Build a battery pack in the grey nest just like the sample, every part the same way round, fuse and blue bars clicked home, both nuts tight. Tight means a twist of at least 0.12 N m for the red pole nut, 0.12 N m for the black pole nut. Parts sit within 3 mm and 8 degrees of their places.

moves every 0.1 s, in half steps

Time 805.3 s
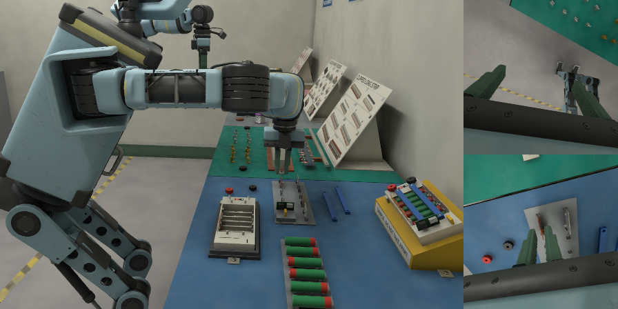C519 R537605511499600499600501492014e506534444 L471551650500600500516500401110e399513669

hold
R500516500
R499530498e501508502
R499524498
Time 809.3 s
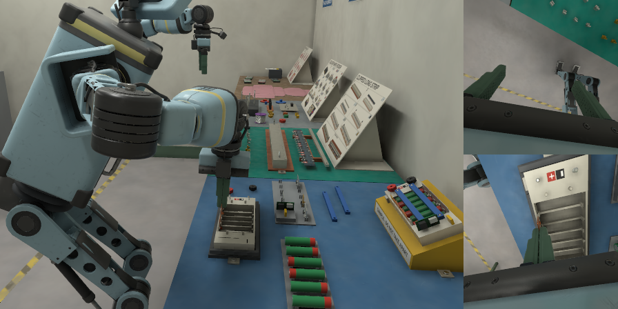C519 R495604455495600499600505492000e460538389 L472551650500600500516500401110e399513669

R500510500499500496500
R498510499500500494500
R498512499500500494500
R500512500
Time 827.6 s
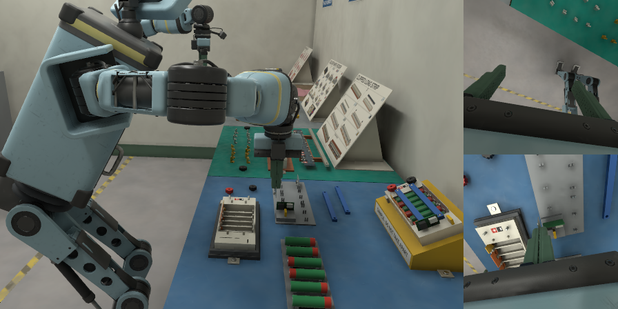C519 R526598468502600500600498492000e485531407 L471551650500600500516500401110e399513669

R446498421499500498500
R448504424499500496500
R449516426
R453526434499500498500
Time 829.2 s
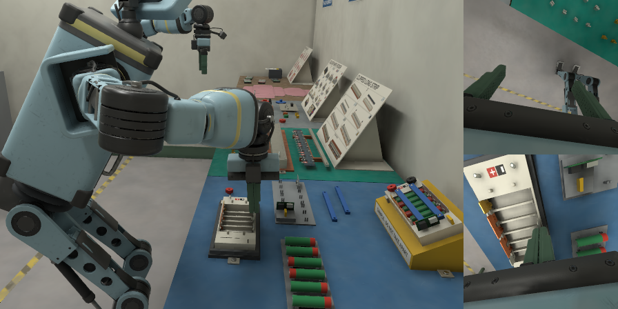C519 R513604448505600499600495492000e462537390 L471551650500600500516500401110e399513669

R500510500498500506500
R500512500500500506500
R500512500500500506500e511494505
R498512499501500504500
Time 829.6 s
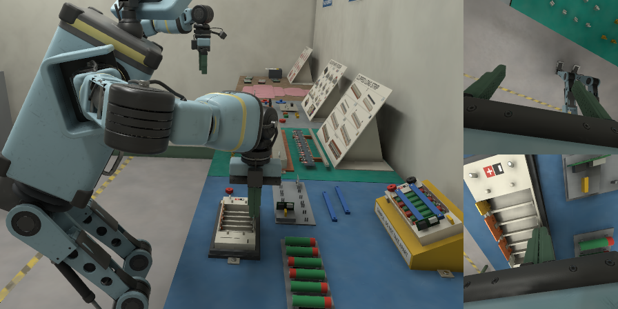C519 R513606448500600499600500492000e464537391 L472551650500600500516500401110e399513669

R500510500
R500508500
hold
hold
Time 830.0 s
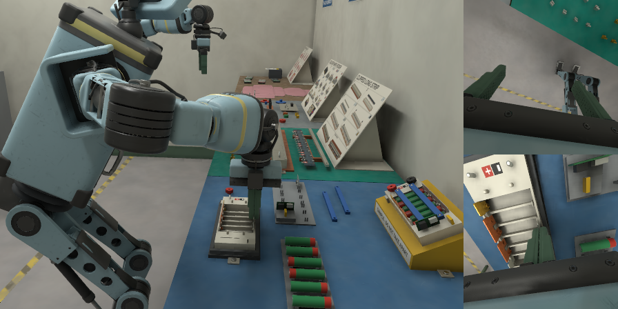C519 R513607448500600499600500492000e465537392 L471551650500600500516500401110e399513669

R500502500499500502514
hold
R500502500500500500500
hold
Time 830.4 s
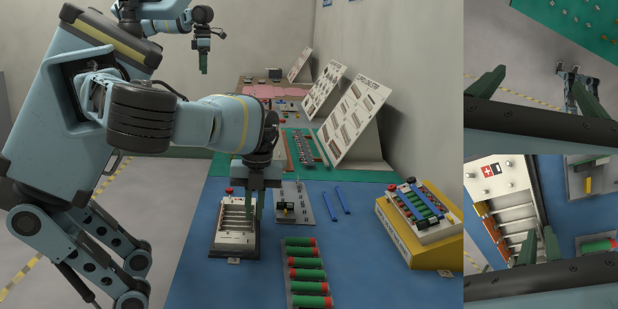C519 R513608448499600499600501492014e465537392 L472551650500600500516500401110e399513669

R500500500
hold
hold
R500482500
R504468507
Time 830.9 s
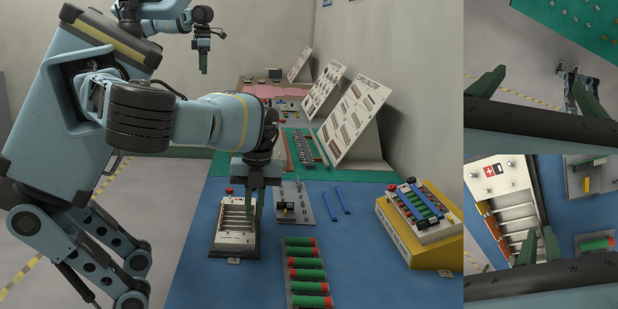C519 R513605448499600499600501492014e465536392 L472551650500600500516500401110e399513669

R523474540
R544492576
R555500594e596478570
R556502598e588482576
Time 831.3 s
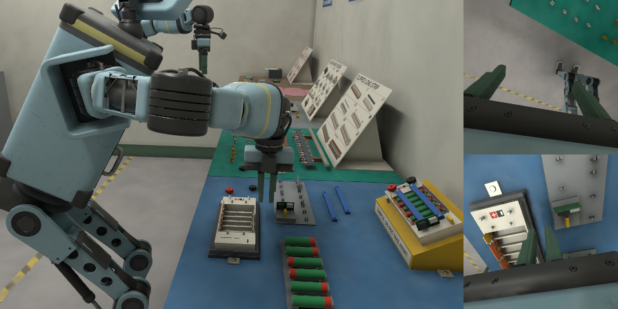C519 R523603464499600499600501492014e478533401 L472552650500600500516500401110e399513669

R557500596e580486580
R555500596e573492584
R555500596e565496588
R557500596e558502591
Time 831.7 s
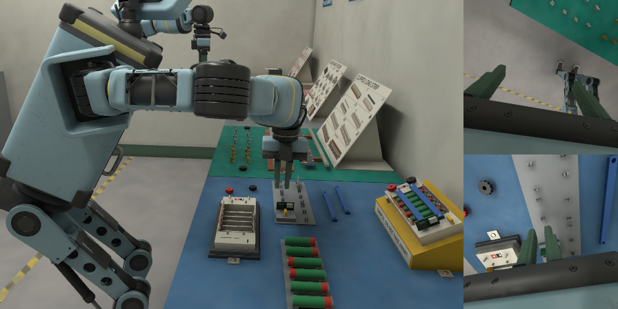C519 R535603485499600499600501492014e495531419 L472551650500600501516501401110e399513669

R557500596e551500595
R555502596501500498500
R555506596
R549514586
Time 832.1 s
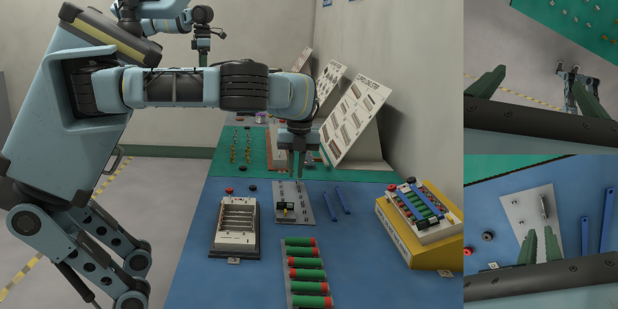C519 R547604506499600499600501492014e505533441 L472551650500600501516500401110e399513669

R532508553
R511504518
hold
hold
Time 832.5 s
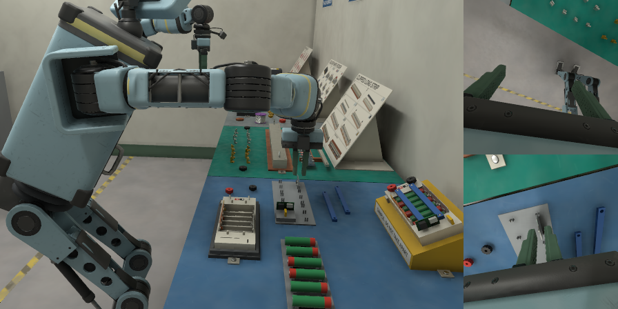C519 R549605510499600499600501492014e507535449 L471551650500600501516500401110e399513669

hold
hold
R498514499
R498528501
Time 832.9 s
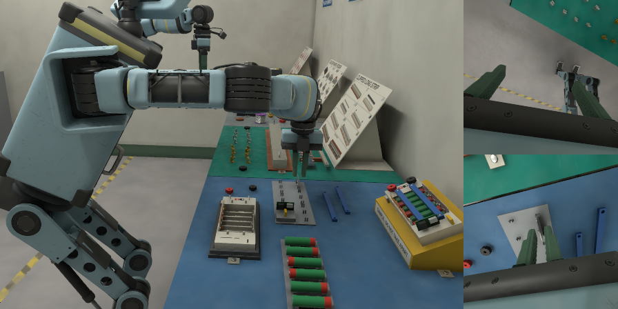C519 R549607510499600499600501492014e507535449 L471551650500600500516500401110e399513669

R498524501
hold
hold
R498500499502500501486
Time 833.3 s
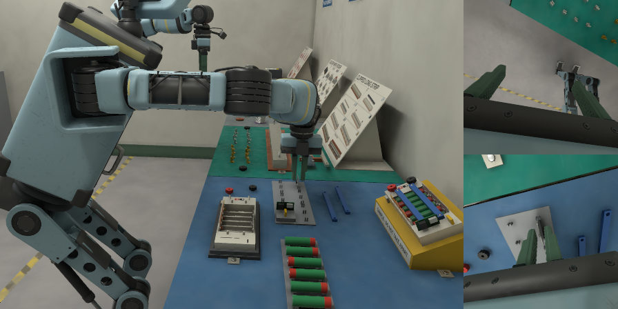C519 R549609510499600500600501492014e507537449 L471551650500600500516500401110e399513669

hold
R500500500500500500500
hold
hold
hold
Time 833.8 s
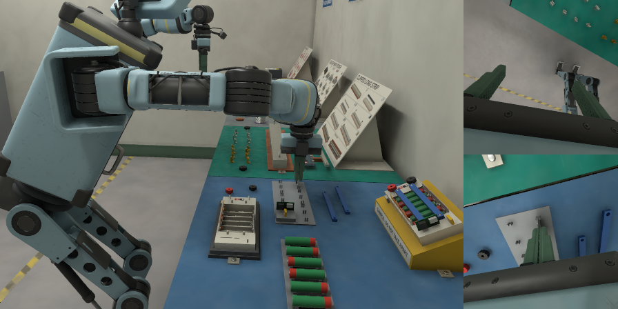C519 R549609510499600500600501492000e507537449 L472551650500600500516500401110e399513669

R500488500e500486500
R497474495
R481458473
R464450447
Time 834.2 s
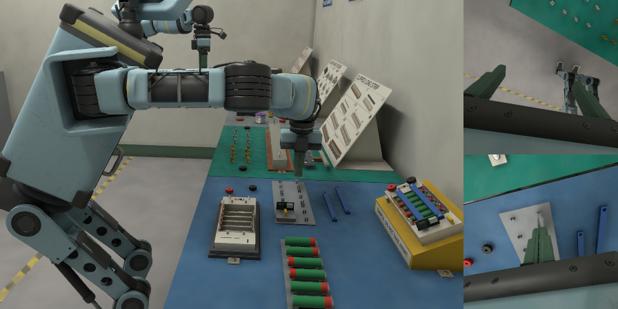C519 R548604508499600500600501492000e506533445 L472551650500600500516500401110e399513669

R451466427501500498500
R445488419
R443500418499500498500e458488410
R443500418
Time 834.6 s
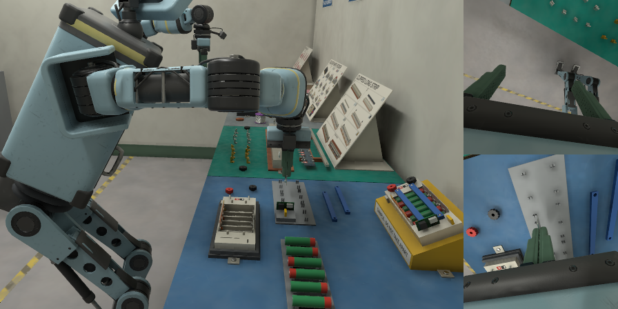C519 R536600492502600500600498492000e498529426 L472551650500600500516500401110e399513669

R443498418501500498500
R443500418501500498500
R443502418
R443502418498500499500
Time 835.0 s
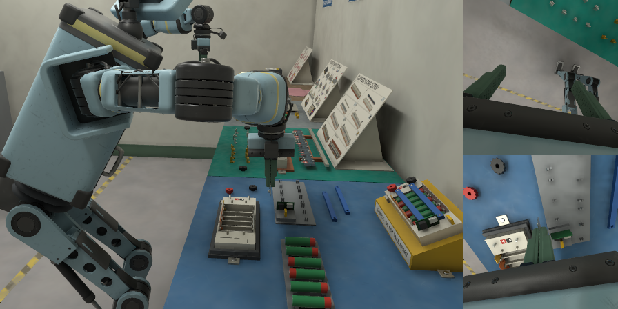C519 R524600474504600500600496492000e485530408 L471551650500600500516500401110e399513669

R445506419499500498500
R449512426
R470510455
R490506484
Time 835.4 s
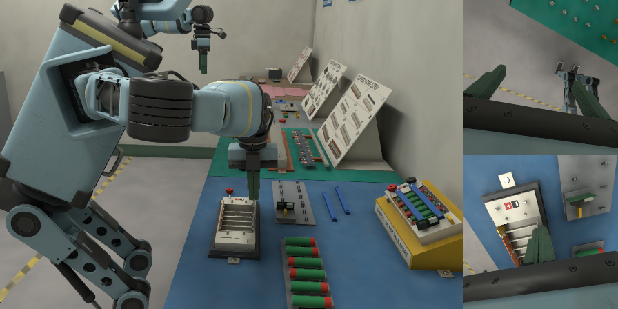C519 R514601460505600500600495491000e471534396 L471551650500600500516500401110e399513669

hold
R501500502
hold
hold
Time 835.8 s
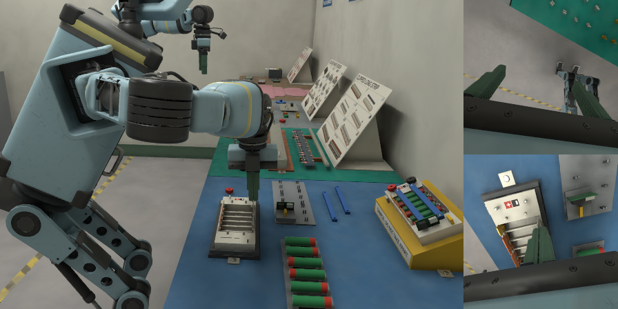C519 R514602460505600499600495492000e471534396 L472551650500600500516500401110e399513669

R500502500e502494499
R500508500e502494501
R500508500
R502504499
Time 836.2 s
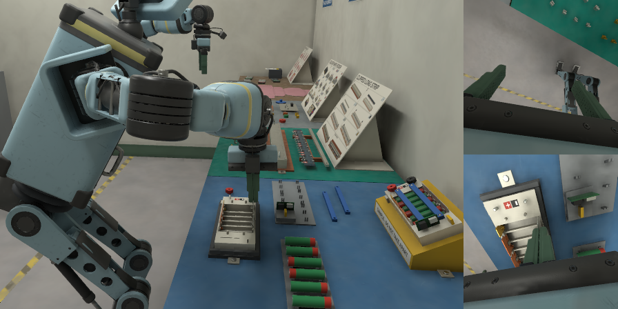C519 R514603460505600499600495492000e471533396 L472551650500600500516500401110e399513669

R504504499
R502506499
R500508500499502502500
R500510500501502504500
